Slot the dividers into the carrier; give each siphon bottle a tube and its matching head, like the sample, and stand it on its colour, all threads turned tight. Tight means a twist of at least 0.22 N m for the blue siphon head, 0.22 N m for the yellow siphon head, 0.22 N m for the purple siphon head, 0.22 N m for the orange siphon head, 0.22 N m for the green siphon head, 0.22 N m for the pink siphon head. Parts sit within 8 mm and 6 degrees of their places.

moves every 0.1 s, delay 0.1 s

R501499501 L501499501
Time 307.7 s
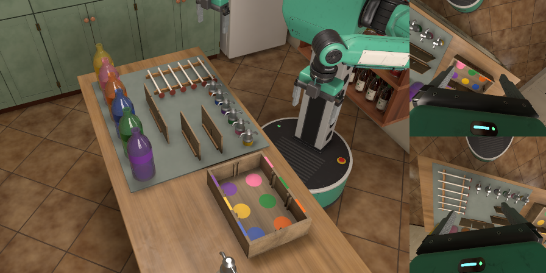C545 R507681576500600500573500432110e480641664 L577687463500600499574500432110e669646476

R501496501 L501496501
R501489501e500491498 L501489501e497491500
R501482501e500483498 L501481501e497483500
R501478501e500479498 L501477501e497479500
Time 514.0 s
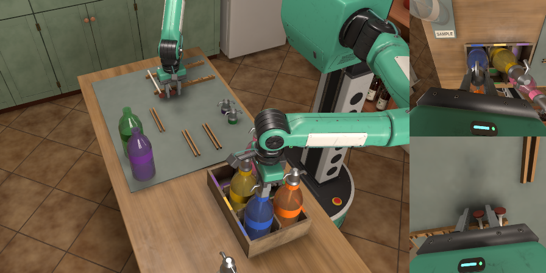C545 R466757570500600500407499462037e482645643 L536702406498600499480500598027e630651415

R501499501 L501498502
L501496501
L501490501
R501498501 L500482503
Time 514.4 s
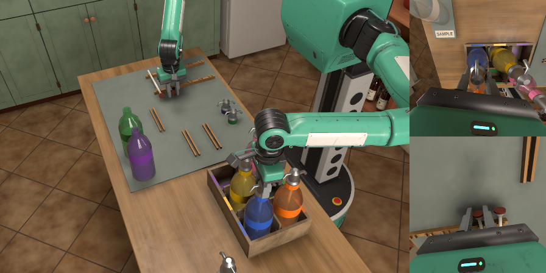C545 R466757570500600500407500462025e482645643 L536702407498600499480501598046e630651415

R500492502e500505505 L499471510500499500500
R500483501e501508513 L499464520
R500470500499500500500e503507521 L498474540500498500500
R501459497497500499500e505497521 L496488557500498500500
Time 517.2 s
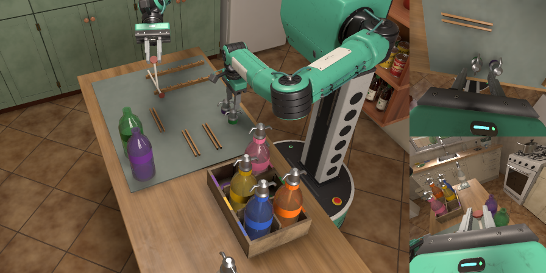C545 R460674510507542409400499492025e483652651 L525736533499600499461501592050e557659449

L501499500
hold
R502498499 L502499499
R503498498 L502500498
L502500498
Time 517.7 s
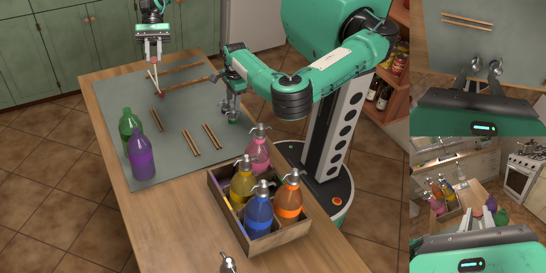C545 R460674510507542409400500492025e483652650 L525736533499600499461500592050e557659448

hold
hold
R496492495496500500500
R490483489492500499500
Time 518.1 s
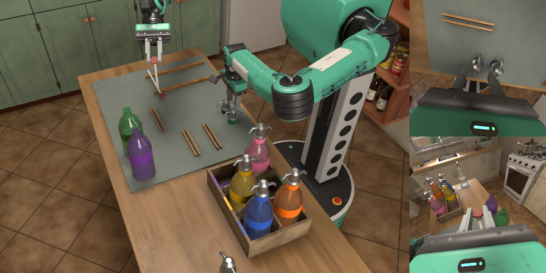C545 R460674510507542409400500492025e482652650 L525737532499600499461500592050e557659448

R481472479486500498500
R473463472481500498500
R469459470478500498500
R469460470478501498500
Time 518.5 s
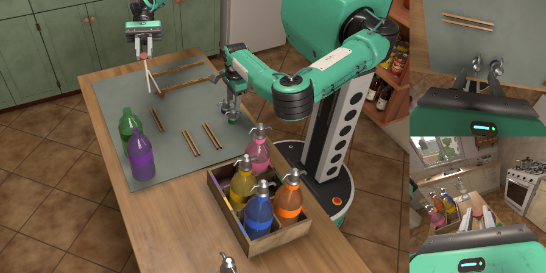C545 R452663502508524403400501492025e481661642 L525737532499600499461500592050e557659448

R472474474483501498500
R477489479490501499500
R484501484
R491507489
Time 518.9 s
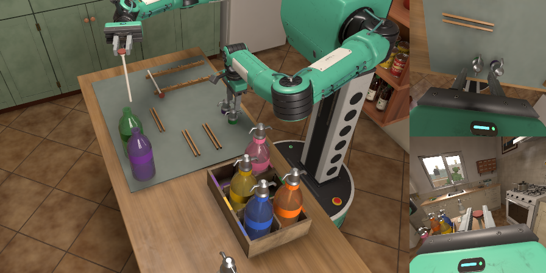C545 R440652491508501400400501492025e481674625 L525737532499600499461500592050e557659448

R496511495
R500511499
R501508501
R502505501
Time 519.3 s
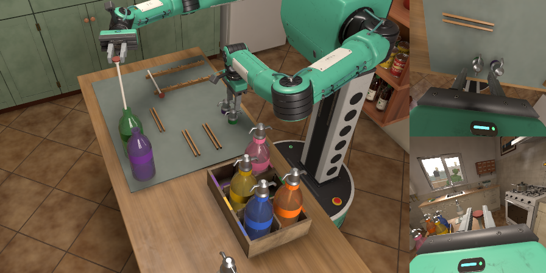C545 R437657488507500400400501493025e482677621 L525737532499600499461500592050e557659448

L501499500
hold
hold
R501507500 L501501500
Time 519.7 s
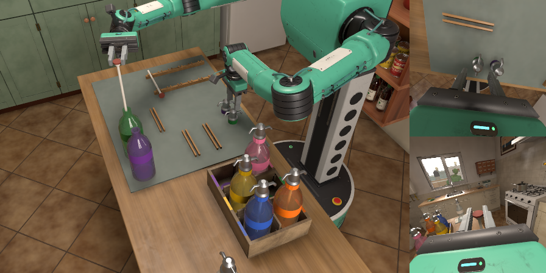C545 R437658488507500400400501493025e482678621 L525737532499600499461500592050e557659448

R501517501 L501504501
R502532500 L502510501
R502543500 L502514501501501501500
R502552500 L502516501
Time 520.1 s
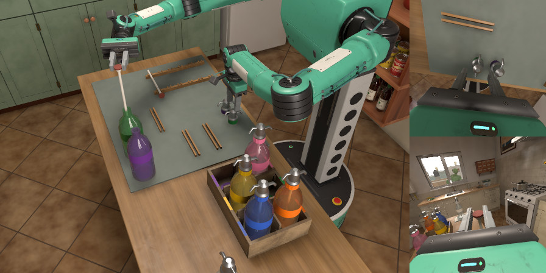C545 R437666488507500400400501493025e483682621 L525739532499600499461500592050e557661448

R502553500 L502517500
R502554500 L502517500
R502551501 L501516500
R502542501e509520491 L501514500
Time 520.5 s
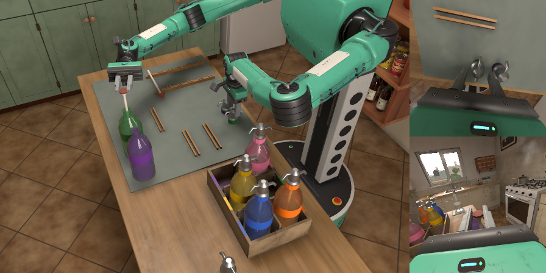C545 R437688488507500400400501493025e487696619 L526746532499600500462499592050e557665448

R502528500e506512491 L502511500
R501516500e504506492 L501507500
R501508501 L500504500
hold
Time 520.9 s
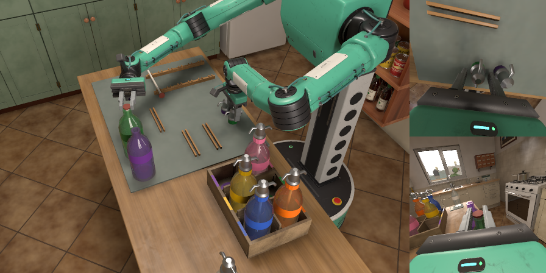C545 R437702488507499400400501493025e490703617 L526751532499600500462499592050e557669449

R502501501
hold
hold
R502500500500500500540 L501500500500500500460
R502500500500500500540 L501499500500500500460
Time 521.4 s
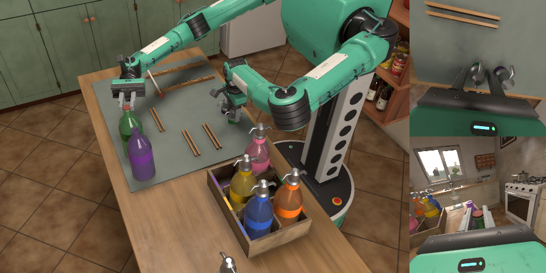C545 R437703488507499400400501493025e491703617 L525752532498600500462499592050e557669449

R501499501501500500540 L501499501500500500460
R500499501501500500540 L501499500500500500471
R500498501500500500536
R502497500 L501499500
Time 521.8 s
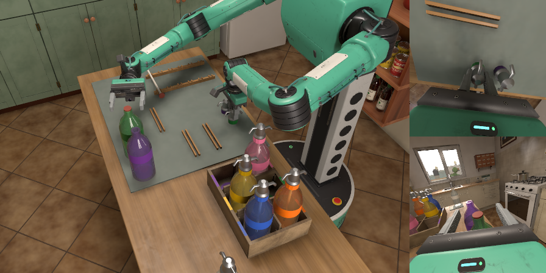C545 R437703488507499400400501493096e490703617 L526752532499600500462499592027e557669449

R502502500 L501493500
R502510499 L500483500
R502521499 L500468501
R502530499 L498456501e500472498
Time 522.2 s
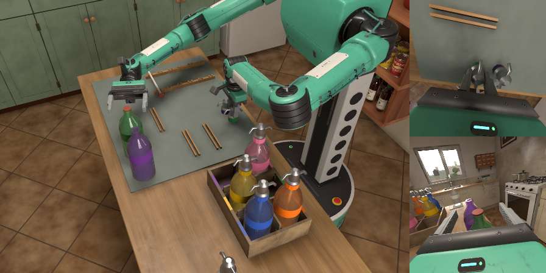C545 R437706487507499400400501493100e491704617 L525747532498600500461499592027e557667449

R502535499 L490451503499498499500
R502538499 L481450504497496498500
R501537499 L469451507496494497500
R502535499 L463456508495492497500
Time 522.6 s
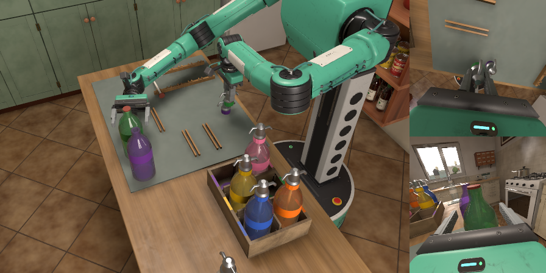C545 R437721487507499400400501493100e495711612 L519727533500600497458502591027e556655450

R502525499 L469468507496493498500
R502516500 L480478505497495499500
R502506500 L492489502
hold
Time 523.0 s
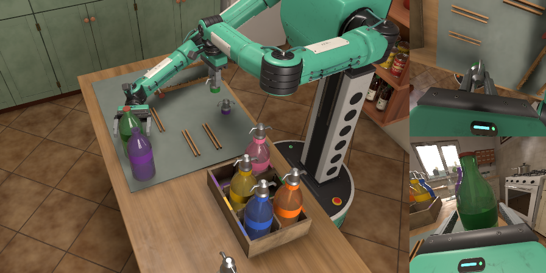C545 R437731486507499400400501493100e498714607 L508714536504600492450509586027e550647459

L501499500
hold
hold
L501499500
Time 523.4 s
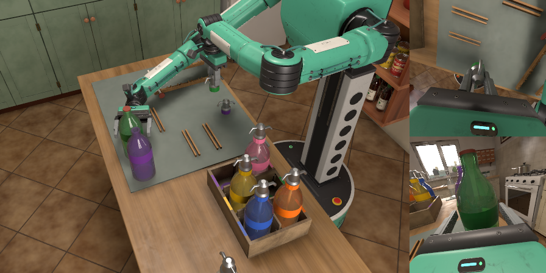C545 R437732486507499400400501493100e499714606 L507714536504600492450509586027e550647459

R501498501
hold
hold
hold
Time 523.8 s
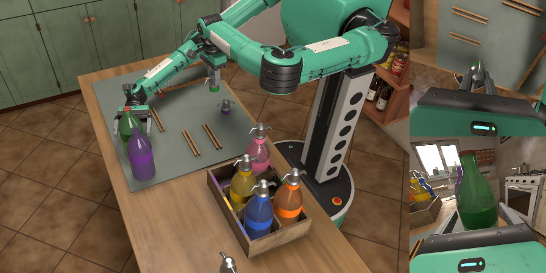C545 R437732486507499400400501493100e499714606 L507714536504600492450509586027e550647459

hold
hold
hold
hold
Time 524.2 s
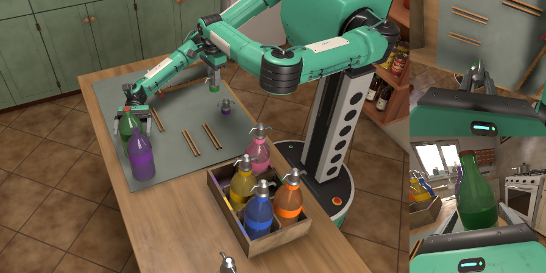C545 R437732486507499400400501493100e499714606 L507714536504600492450509586027e550647459

hold
hold
hold
R501498500500500500460
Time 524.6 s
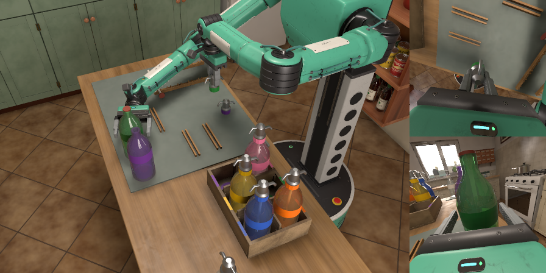C545 R437732486507499400400501493100e499714606 L507714536504600492450509586027e550647459

R501498501500500500460
R502498501500500500460
R503499500500500500460
R503499500500500500490
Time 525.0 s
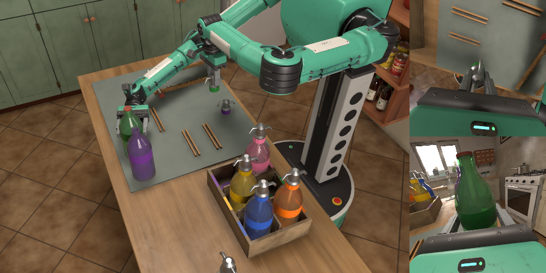C545 R436731486507499400400501493078e498714606 L507714536504600492450509586027e550647459

R503499500500499500490
R504496501500499500490 L499496500
R505489501 L495490501499499499500
R510479504 L489480503498497499500
R521469509 L482468505497495498500
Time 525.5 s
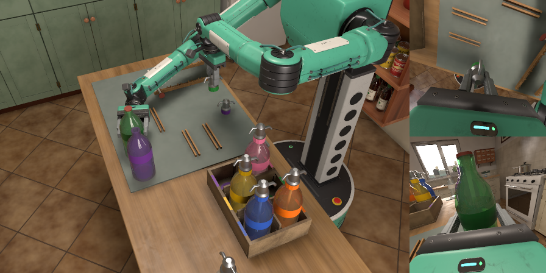C545 R437731486508500400400501492078e498714608 L506713536505600492450509586027e549646460

R533470518 L476460506496494498500
R544479525500498500500e500505550 L473456507496494498500
R547488534500493500500e502503549 L472455507496494498500
R545494543499487500500e504502545 L472455506496494498500
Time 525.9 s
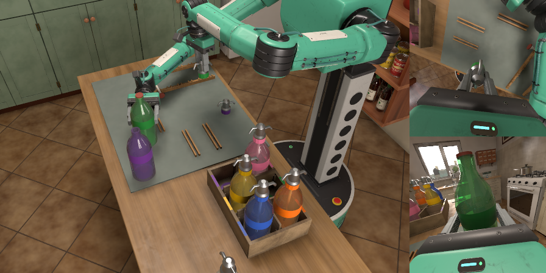C545 R450721493508500400400501492078e497716627 L496698538509599488443515581027e546638469

R542498550499483500500e506502542 L471461505496494498500
R541500553499482501500e507500540 L470471506496495498500e491481540
R538502553499482500500e507499536 L473485506497496499500e492485537
R535505550499483500500e508500530 L480500504e493498526
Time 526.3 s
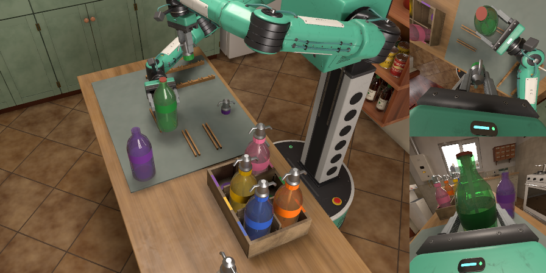C545 R465721510526500403403502474078e500716647 L485683541513598484438521576027e542629484

R528512538499486500500e508503519 L487516501
R517520520499492500500e507507506 L490528500
R507520507499496500500 L493529500
R503514502 L495521501
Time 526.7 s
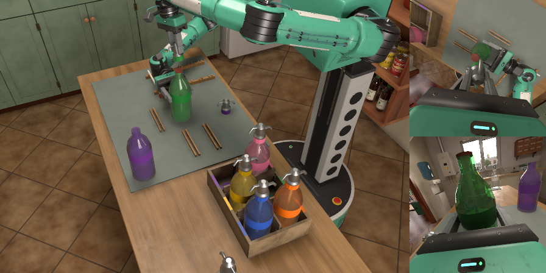C545 R479727530546500411411502454078e503717657 L475687543515597482436523573027e539631492

R501506500 L499510501
hold
L503499500
hold
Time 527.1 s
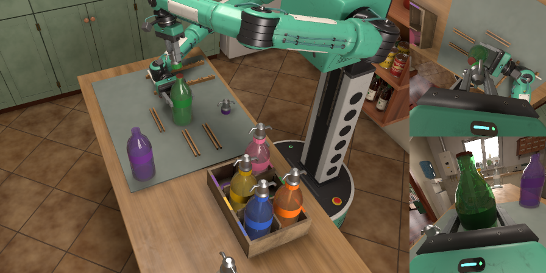C545 R479732530548499412412501452078e504719656 L474694543514597482436523574027e538635493

hold
hold
hold
R502498499 L503498499
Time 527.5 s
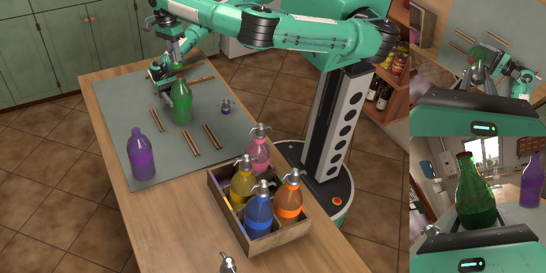C545 R479732530548499412412501452078e504719656 L473694543514597482436523573027e538635493

hold
R502498499
L502499499
hold
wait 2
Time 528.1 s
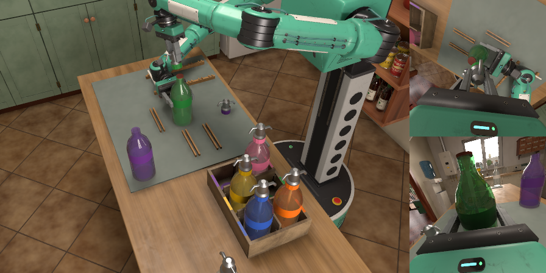C545 R479732530548499412412501452078e504719656 L474694543514597482436523574027e538635492

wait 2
L504501494
L505504489
L506508486
L507511487
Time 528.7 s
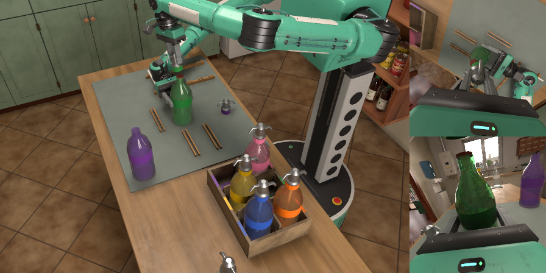C545 R479732530548499412412501452078e504719656 L474695540514597482436523573027e538635490

L505509492
L504506497
L504503497
L505502496
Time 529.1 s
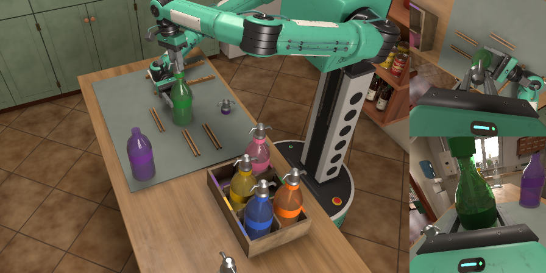C545 R479732530548499412412501452078e504719656 L476699537514597482436523574027e539637486

L505501496501500500500
L504501497502500502500
L504502498506500505500
L504503497509501507500
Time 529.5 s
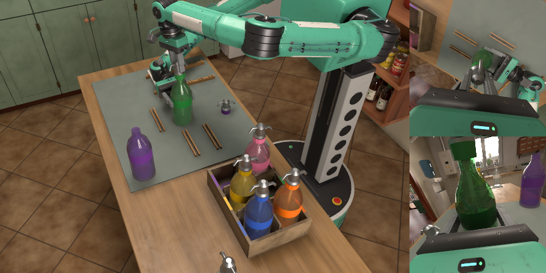C545 R479732530548500412412501452078e504719656 L476700536513598484436520574027e540637483

L504503497510506508500
L504503497510513507500
L504503499507530504500
L503502498502545501500
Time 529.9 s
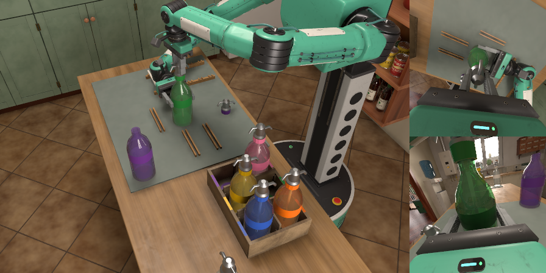C545 R479732530548500412412501452078e504719656 L477700535499600499446500584027e544638472

L502502501500553500500
L502501500500552500500
L502499500500539500500
L502496500501523500500
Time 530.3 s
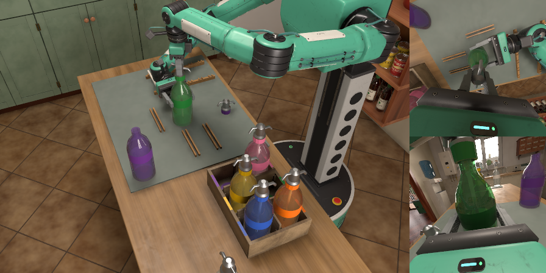C545 R479732530547499412412501453078e504719656 L477700535499600499515501599027e545641470

hold
L503496500500503499500
L503497500
hold
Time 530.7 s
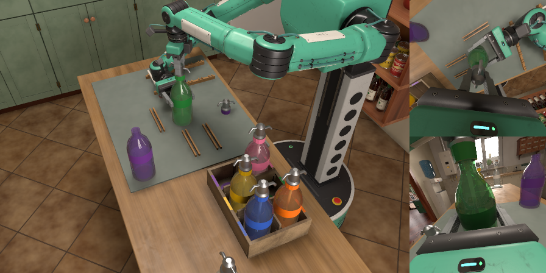C545 R479731530548499412412501452078e504719656 L477700535499600499528501596027e545642469

hold
L502496500
L503495500
L503495500
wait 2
L502497499501500500540
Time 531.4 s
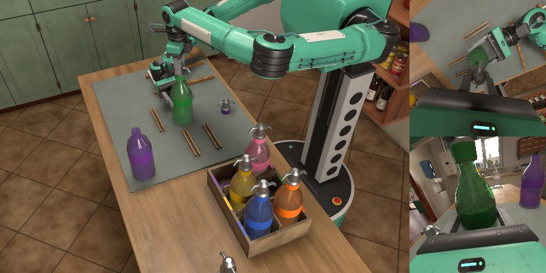C545 R479731530548499412412501452078e504719656 L477700535499600499528501596027e545642470

L502498500501500500540
L502499500500500499540
L502500500500500499538
L502501499
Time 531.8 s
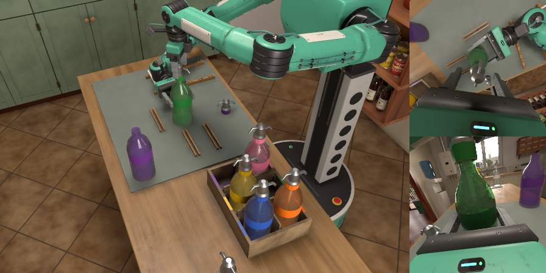C545 R479732530548499412412501452078e504719656 L477700535499600500528501596085e545642470

L505501496500499500500
L516501478500494500500
L524500460500488501500
L518500451501485501500
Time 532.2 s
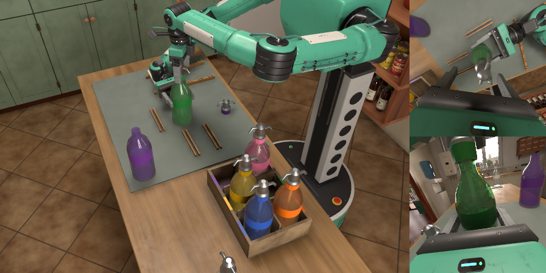C545 R479732530548499412412501452078e504719656 L481701530499600499522501597094e546642466

L503500456501484500500
L485500470500484499500
L472499486499485499500
L470499508499485500500
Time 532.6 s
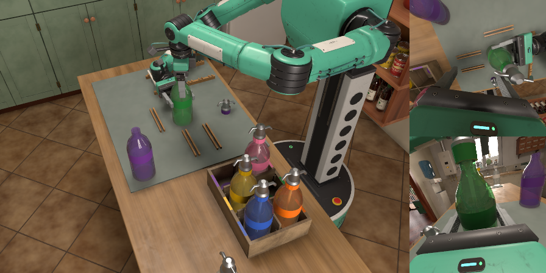C545 R479732529547500412412502453078e504719656 L479701513499600500499500600095e554643455

L477499526500484501500e479499532
L495499537500484501500
L514499540500485501500
L534499532500485501500
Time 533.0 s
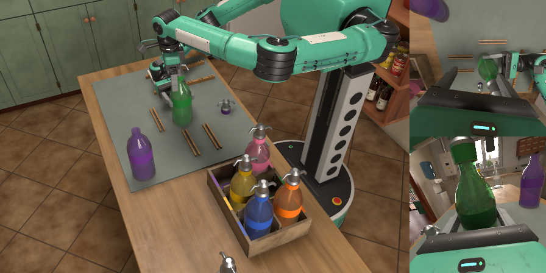C545 R479732530548499412412501452078e504719656 L472701525499600500476500597094e547642466

L545499517500485500500
L547499496501485500500
L540499478501485500500
L522500466500484499500
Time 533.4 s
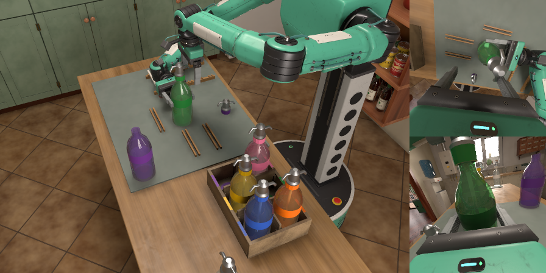C545 R479732530548500412412501452078e504719656 L489701529498600500455499590095e550639461

L503500464500484499500
L483500474500485499500
L471500489500485500500
L468500511500484500500
